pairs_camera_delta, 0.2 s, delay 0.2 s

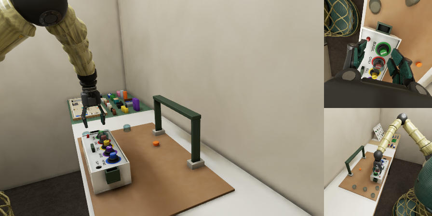R -324 66 1037, 5 95 30, 91 -16 39, 66. Base. Camera 538, -5 -95 -30

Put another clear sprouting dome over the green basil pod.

position x=-63 y=+11 z=+71 rotation rx=-0.1 ry=+0.0 rz=+0.0 | base forward=+0 left=+0 turn_left=+0.0
